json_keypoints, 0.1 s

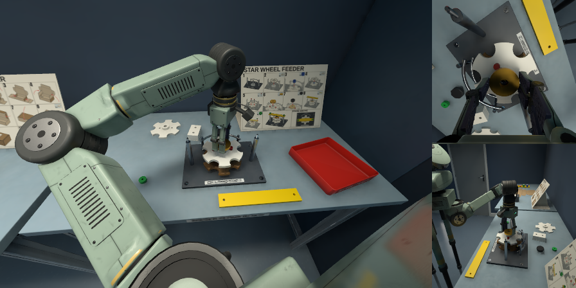R 554 -213 125, 0 0 -100, -63 78 0, 56. Base. Head -25 43. Camera 231 -35 461, 66 -31 -69, -43 -90 0
{"arm": {"points": [553.9, -213.2, 245.0, 577.7, -242.8, 124.9, 529.9, -183.6, 125.0]}, "base": [0.0, 0.0, 0.000], "head": [-0.440, 0.758]}

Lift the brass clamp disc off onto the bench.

{"arm": {"points": [551.5, -208.8, 261.0, 572.5, -234.8, 141.0, 530.5, -182.8, 141.0]}}
